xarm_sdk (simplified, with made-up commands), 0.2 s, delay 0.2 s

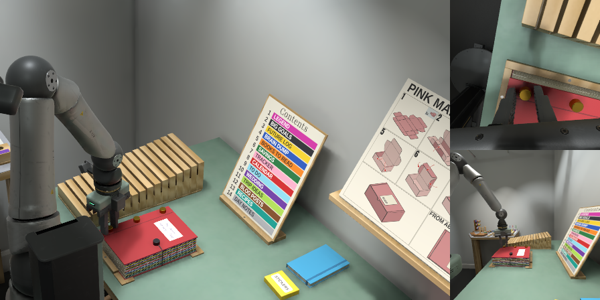R 283 -276 69, 0 0 -100, 35 -94 0, 26. Camera -1069 356 1282, 68 -49 -54, -56 -83 6
arm.set_servo_cartesian([283.5, -276.2, 69.4, 179.8, -0.1, 20.5])
arm.set_gripper_position(199)

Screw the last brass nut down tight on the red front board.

arm.set_servo_cartesian([283.4, -276.0, 69.2, 179.8, 0.0, 72.0])
